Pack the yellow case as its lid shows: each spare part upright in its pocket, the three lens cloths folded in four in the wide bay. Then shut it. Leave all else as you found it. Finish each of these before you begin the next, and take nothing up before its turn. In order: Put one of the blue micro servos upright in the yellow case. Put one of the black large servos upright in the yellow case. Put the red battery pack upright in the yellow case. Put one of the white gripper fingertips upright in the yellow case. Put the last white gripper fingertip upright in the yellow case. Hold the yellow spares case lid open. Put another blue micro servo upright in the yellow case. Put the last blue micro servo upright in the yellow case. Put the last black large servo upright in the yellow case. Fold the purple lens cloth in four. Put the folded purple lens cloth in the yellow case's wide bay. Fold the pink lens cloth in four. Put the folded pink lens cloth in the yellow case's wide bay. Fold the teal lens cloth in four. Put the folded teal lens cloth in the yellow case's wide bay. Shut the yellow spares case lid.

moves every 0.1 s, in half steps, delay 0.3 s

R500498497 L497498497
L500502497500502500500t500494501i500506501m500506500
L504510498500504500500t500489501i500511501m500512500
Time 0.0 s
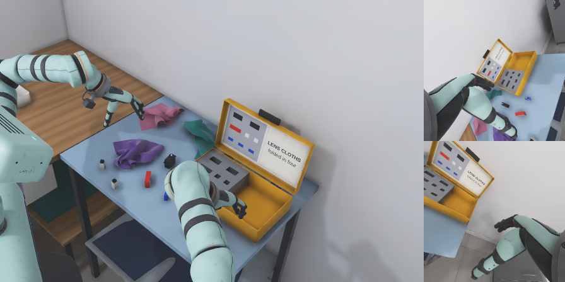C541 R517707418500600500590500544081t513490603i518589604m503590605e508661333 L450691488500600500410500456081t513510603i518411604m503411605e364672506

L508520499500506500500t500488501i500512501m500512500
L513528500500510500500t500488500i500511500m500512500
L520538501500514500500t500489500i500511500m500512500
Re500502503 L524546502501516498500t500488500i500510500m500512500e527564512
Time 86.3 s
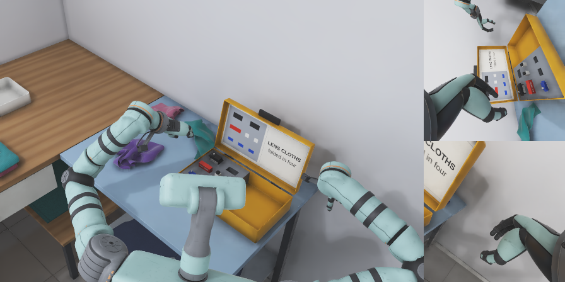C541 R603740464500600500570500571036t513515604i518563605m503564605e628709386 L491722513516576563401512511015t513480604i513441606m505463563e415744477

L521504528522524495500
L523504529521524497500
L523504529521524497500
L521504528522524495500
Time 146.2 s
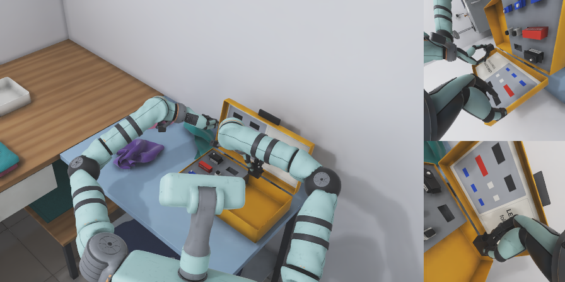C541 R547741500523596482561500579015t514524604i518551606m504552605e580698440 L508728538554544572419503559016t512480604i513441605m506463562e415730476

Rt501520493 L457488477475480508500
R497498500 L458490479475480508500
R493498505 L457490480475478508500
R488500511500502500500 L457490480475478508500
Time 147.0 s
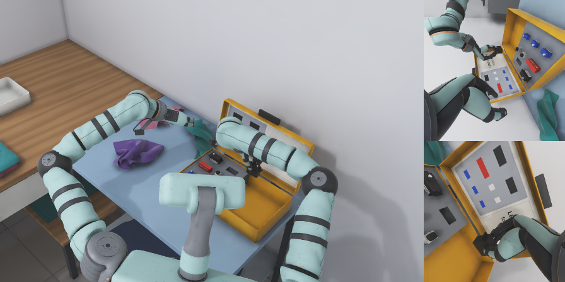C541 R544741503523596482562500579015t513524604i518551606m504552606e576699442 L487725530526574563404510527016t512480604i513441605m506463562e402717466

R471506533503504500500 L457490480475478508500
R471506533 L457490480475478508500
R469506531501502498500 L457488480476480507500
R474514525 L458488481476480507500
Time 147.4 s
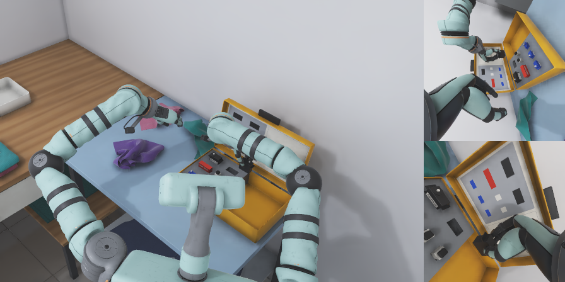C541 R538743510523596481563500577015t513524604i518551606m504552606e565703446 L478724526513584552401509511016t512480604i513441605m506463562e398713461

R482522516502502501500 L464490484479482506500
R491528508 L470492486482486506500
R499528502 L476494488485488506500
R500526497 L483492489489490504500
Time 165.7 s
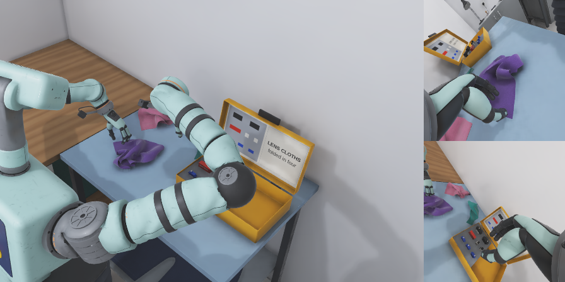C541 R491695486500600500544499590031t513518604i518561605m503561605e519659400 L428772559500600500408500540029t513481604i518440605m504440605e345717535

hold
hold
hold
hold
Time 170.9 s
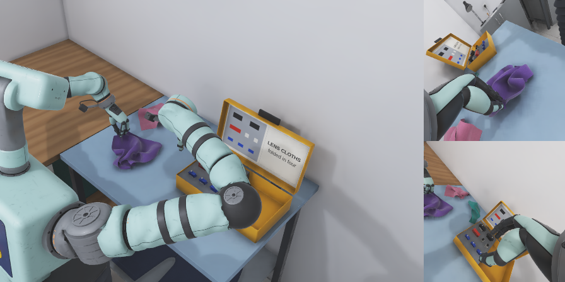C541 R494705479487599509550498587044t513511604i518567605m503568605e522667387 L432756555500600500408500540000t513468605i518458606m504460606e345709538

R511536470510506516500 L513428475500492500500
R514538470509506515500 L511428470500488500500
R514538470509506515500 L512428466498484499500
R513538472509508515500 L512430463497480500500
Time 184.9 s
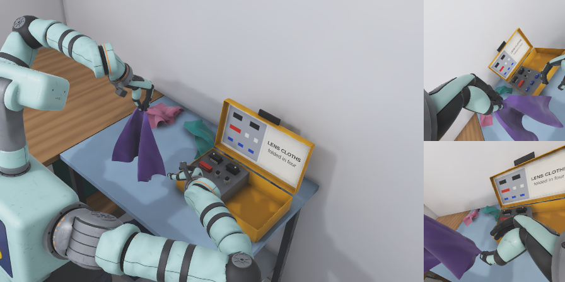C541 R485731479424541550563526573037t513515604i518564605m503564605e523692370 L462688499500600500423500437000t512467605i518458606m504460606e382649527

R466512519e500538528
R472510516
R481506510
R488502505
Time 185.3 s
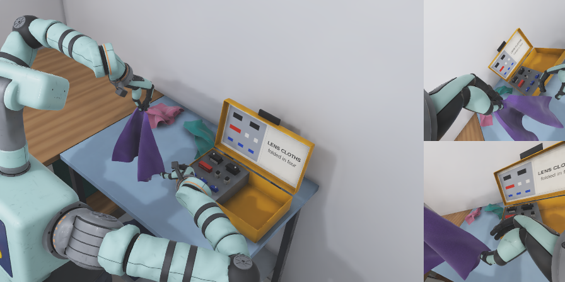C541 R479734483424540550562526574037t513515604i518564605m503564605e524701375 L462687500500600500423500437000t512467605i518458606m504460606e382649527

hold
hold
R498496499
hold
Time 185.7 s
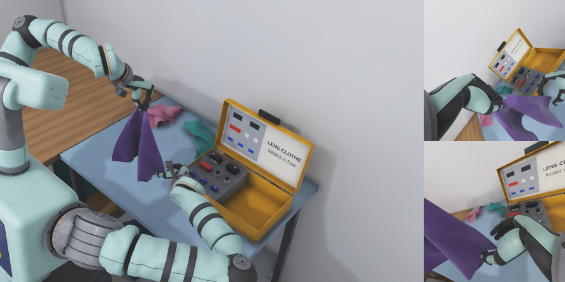C541 R477735485424541550562526574037t513515604i518564605m503564605e523705378 L462688500500600500423500437000t512467605i518458606m504460606e382649527

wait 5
Rt500505500i500496500m500495500
hold
Ri500496500m500495500
Rt500503500i500496500m500495500
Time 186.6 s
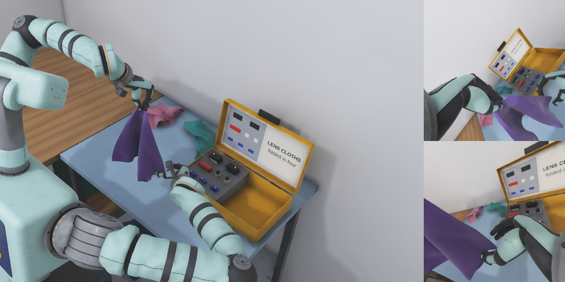C541 R477735485424540550562526574035t513515604i518563605m503563605e523704377 L462688500500600500423500437000t512467605i518458606m504460606e382649527

Rt500503500m500496500
Rt500503500i500496500m500495500
Rt500503500i500496500m500495500
Rt500503500m500495500
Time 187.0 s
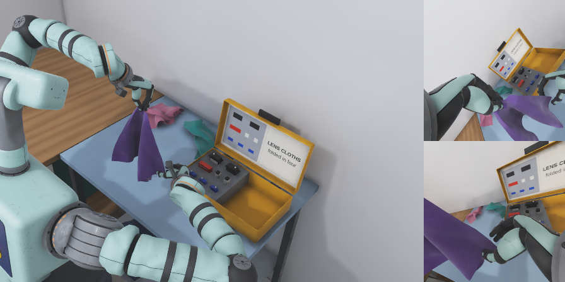C541 R477735485424540550562526574025t513520604i518558605m503557605e523704377 L462688500500600500423500437000t512467605i518458606m504460606e382649527

Rt500503500i500496500m500495500
Rt499504500i500496500m500495500
Ri500496500m500495500
Rt500504500i500496500m500495500
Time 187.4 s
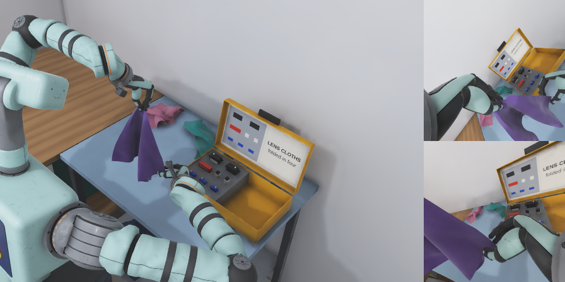C541 R477735485424540550562526574017t513523604i518554605m503551605e523704377 L462688500500600500423500437000t512467605i518458606m504460606e382649527

Rt500504500i500496500m500495500
Rt500504500i500496500m500496500
Rt500504500i500496500
Rt500504500i500496500m500497500
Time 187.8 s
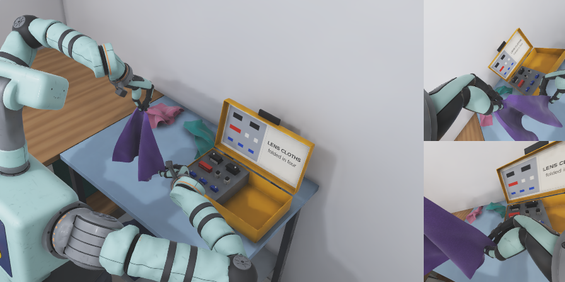C541 R477735485424540550562526574007t513527604i518549605m503545605e523704377 L462688500500600500423500437000t512467605i518458606m504460606e382649527

Rt500504500i500495500m500496500
Rt500504500i500495500
Rt500505500i500495499
Rt500506500i500495498
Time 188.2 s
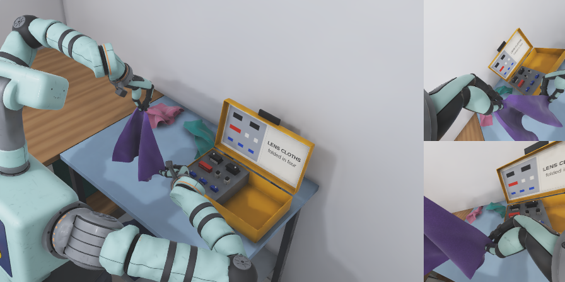C541 R477735485424540550562526574000t513532604i518545605m503541605e523704377 L462688500500600500423500437000t512467605i518458606m504460606e382649527

Ri500497499
Rt501514495i498490496m501494497
Rt502523489i497484492m501491495
Rt503529484i497479489m502489493
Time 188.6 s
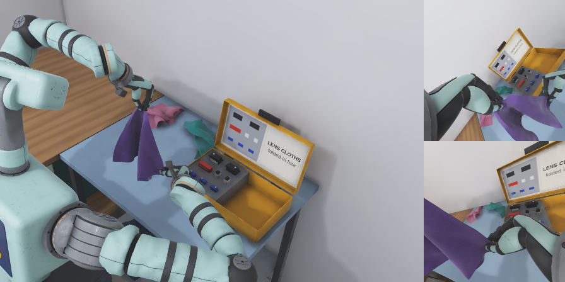C541 R477735485424540550562526574000t513532606i519542606m503540606e523704377 L462688500500600500423500437000t512467605i518458606m504460606e382649527

hold
Rm500491495
Rt504527486
hold
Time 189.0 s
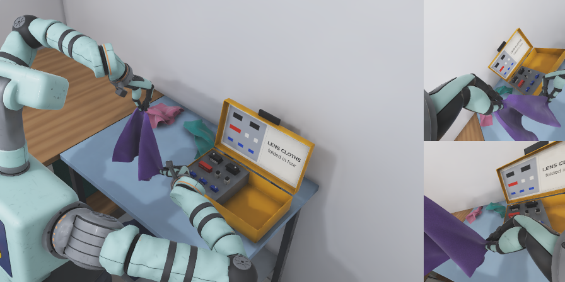C541 R477735485424540550563526574000t512534605i518541605m504537605e523704377 L462688499500600500423500437000t512467605i518458606m504460606e382649527

hold
hold
hold
hold
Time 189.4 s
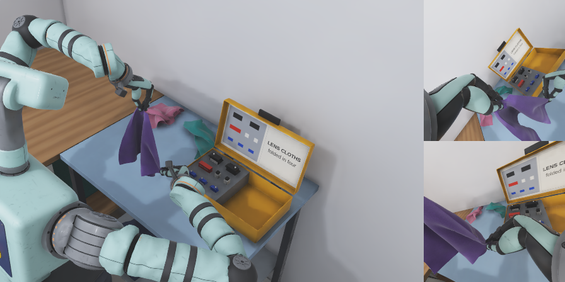C541 R477735485424540550562526574000t511535604i518539605m503538606e523704377 L462688500500600500423500437000t512467605i518458606m504460606e382649527

hold
hold
hold
hold
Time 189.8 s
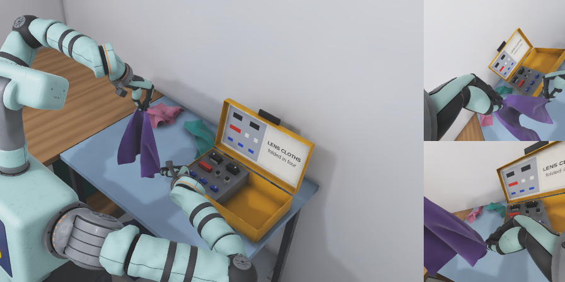C541 R477735485424540550562526574000t511535604i518539605m503538606e523704377 L462688500500600500423500437000t512467605i518458606m504460606e382649527

hold
hold
hold
hold
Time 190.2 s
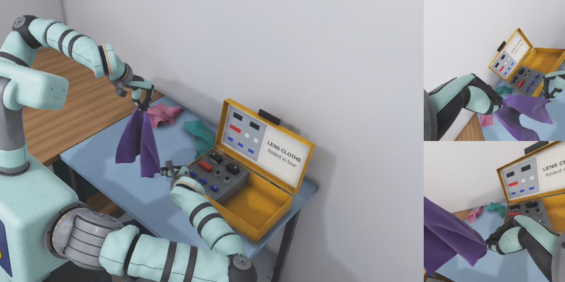C541 R477735485424540550562526574000t511535604i518539605m503538606e523704377 L462688500500600500423500437000t512467605i518458606m504460606e382649527

hold
hold
hold
hold
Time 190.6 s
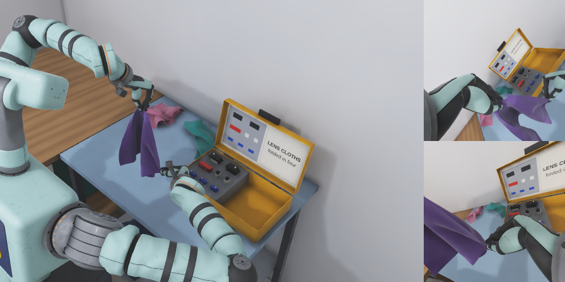C541 R477735485424540550562526574000t511535604i518539605m503538606e523704377 L462688500500600500423500437000t512467605i518458606m504460606e382649527

hold
hold
hold
R494496501500500497500 L493498502
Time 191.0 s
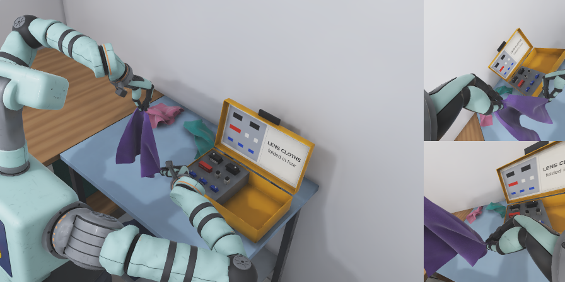C541 R477735485424540550562526574000t511535604i518539605m503538606e523704377 L462688500500600500423500437000t512467605i518458606m504460606e382649527

R493492502498500493500 L489502507498498499500
R492488504495500491500 L484506510495498496500
R491486505495498488500 L480508515494498495500
R488482508493498486500 L475510518494498495500
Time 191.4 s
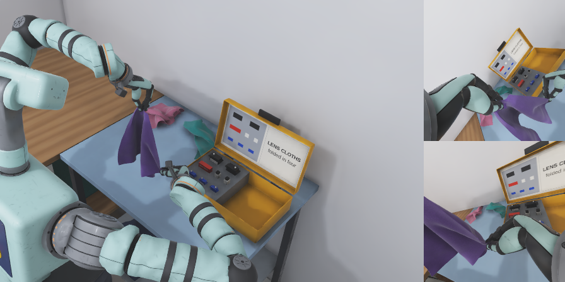C541 R477735485424542550563525574000t511535604i518539605m503538606e524704378 L461688500500600500423500436000t512467605i518458606m504460606e381649528

R487480510493498484500 L471512523494496495500
R485478511491498480500 L468516526492496494500
R484476513489496478500 L464518528489496491500
R483474514488496477500 L463520529490496490500
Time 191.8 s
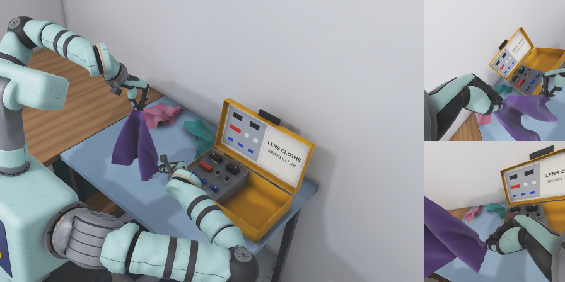C541 R475732487429553547565522573000t511536604i518538604m503539606e525701383 L456691504505600495424500435000t512467605i518458606m504460606e373653532

R481474513488498477500 L462520531492496491500
R483474512488498477500 L462520528491494492500
R485474511489496476500 L462520528489494491500
R484474513489496476500 L464518528489496491500
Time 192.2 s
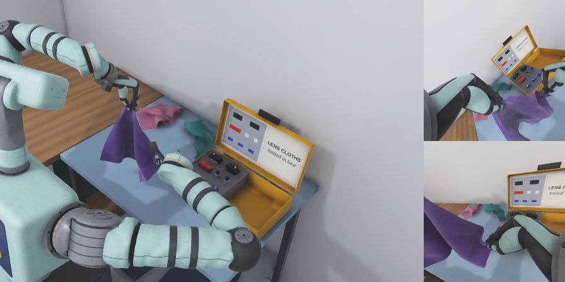C541 R472728489437566541566518573000t511536604i518538604m503539606e525694393 L450695510511599489426501433000t512467605i518458606m504460606e361659536

R483474512488496477500 L464518528491496492500
R483474512488496477500 L464520528492496491500
R483474512488498477500 L463520529490496490500
R484474513488498477500 L463520529489496491500
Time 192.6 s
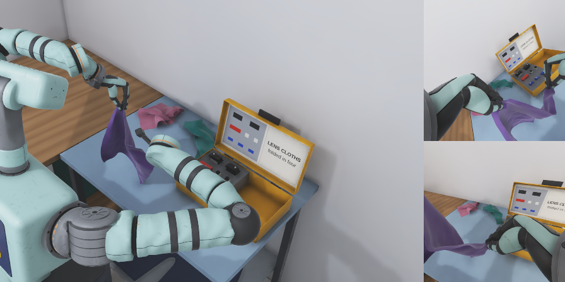C541 R469724492449579533567512573000t511537604i518539604m503539606e524686405 L442700516519597482429501430000t512467605i518457606m504460606e347665536

R484476513489496476500 L464520528491494492500
R483476512491496477500m502489493 L464520528492494491500
R484476510489498478500 L466518526490496490500
R487478510489498478500 L470516524491496492500
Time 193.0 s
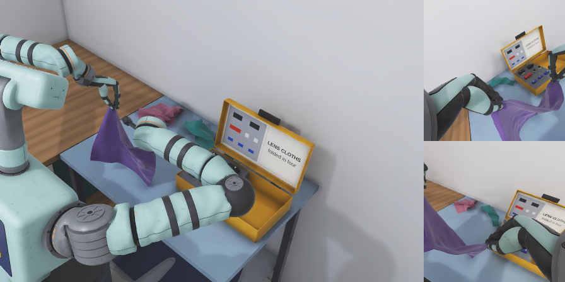C541 R466719495463590524567507574000t511537604i518539604m503539606e520676416 L435705523526593475431500427000t512467605i518457606m504460606e332669533

R488480508491496482500 L472514521492496494500
R489484507493498486500 L478512518495498493500
R492486504495500488500 L483508512497498495500
R493488502496498489500 L486506507495498496500
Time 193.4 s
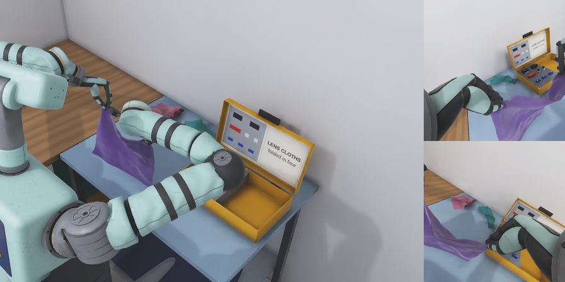C541 R464715498479596516566502575000t511537604i518539604m503539606e514668424 L428710529533589470434500425000t512467605i518457606m504460606e322670528

R497492500498498493500 L491504505
R498494499 L496500502
hold
hold
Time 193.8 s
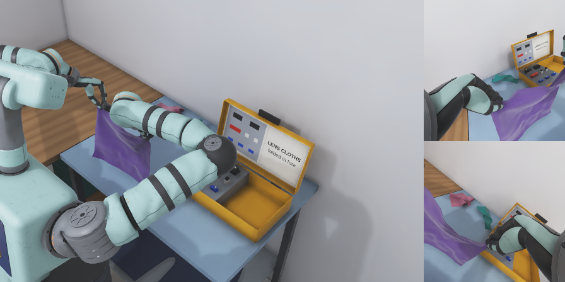C541 R462712499487598512565499576000t511537604i518539604m503539606e510664428 L424712532537587468435500424000t512467605i518457606m504460606e318669525

hold
hold
hold
hold
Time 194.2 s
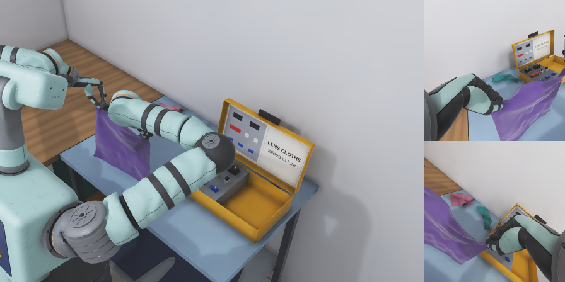C541 R462712499487598512565499576000t511537604i518539604m503539606e510664428 L424712532537587468435500424000t512467604i518457606m504460606e318669525

hold
hold
R504498495 L501498496
hold
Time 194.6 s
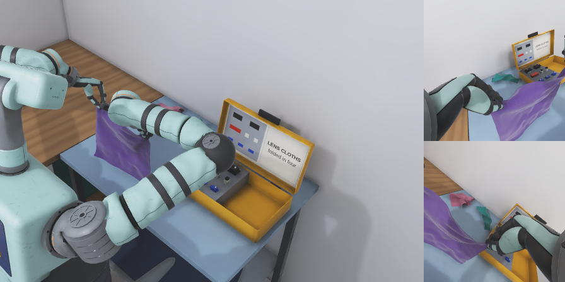C541 R462712499487598512565499576000t511537604i518539604m503539606e510664428 L424712532537587468435500424000t512467604i518457606m504460606e317669525

hold
hold
hold
hold
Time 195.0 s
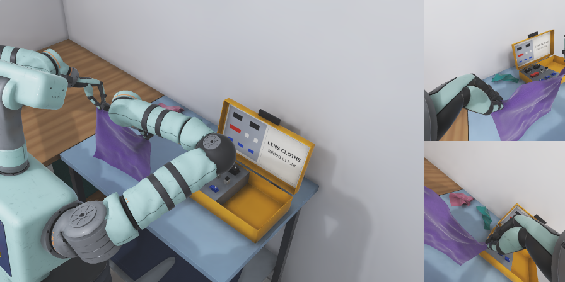C541 R463712499487598512565499576000t511537604i518539604m503539606e511664428 L424712532537587468435500424000t512467604i518457606m504460606e318669525

hold
hold
hold
hold
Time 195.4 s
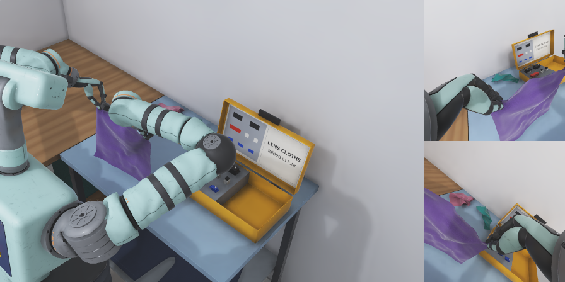C541 R462712499487598512565499576000t511537604i518539604m503539606e511664428 L424712532537587468435500424000t512467604i518457606m504460606e318669525

hold
hold
hold
R497498495 L497500497
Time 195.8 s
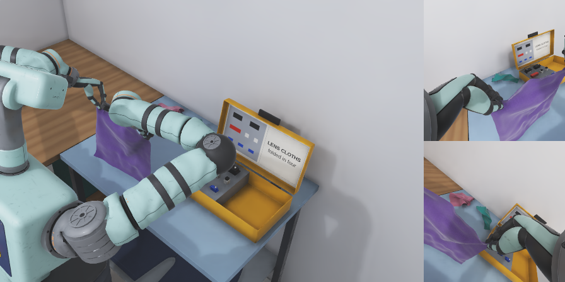C541 R463712499487598512565499576000t511537604i518539604m503539606e511664428 L424712532537587468435500424000t512467604i518457606m504460606e318669525

R492498494498500499500 L494504501
R489500494 L492508501
R486500491 L489510504498500499500
R482500490 L485514506
R479502491499500502500 L484518507
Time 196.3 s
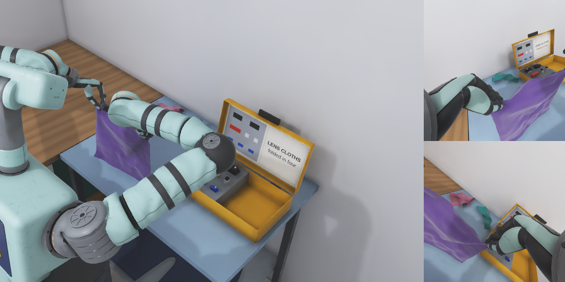C541 R461713498488599512565499576000t511537604i518539604m503539606e510663429 L423713532537587468435500424000t512467604i518457606m504460606e317669524

R482508493 L487524510
R490512500 L491526514
R504516508 L503524515
R516522515 L513522519
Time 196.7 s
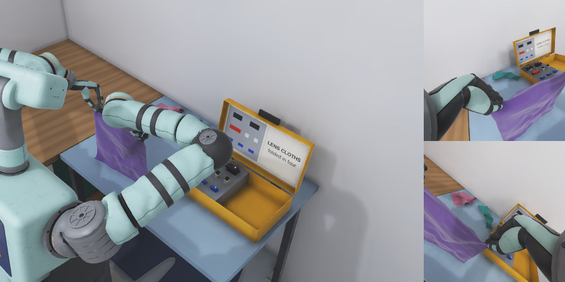C541 R457714497487599511565500576000t511537604i518539604m503539606e508663431 L419718535538586467435500424000t512467604i518457606m504460606e315669522

R523524519 L518524520
R525524520 L519522518
R523522522 L519520518
R522522521 L516522518
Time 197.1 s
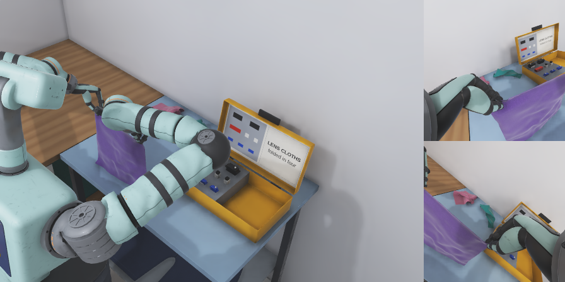C541 R459718500487599511565501576000t511537604i518539605m503540606e509667432 L421724539538586467435499424000t512467604i518457606m504460606e317673526

R522524521 L516522518
R522524521 L518522520
R522522521 L518522520
R523522522 L518522520
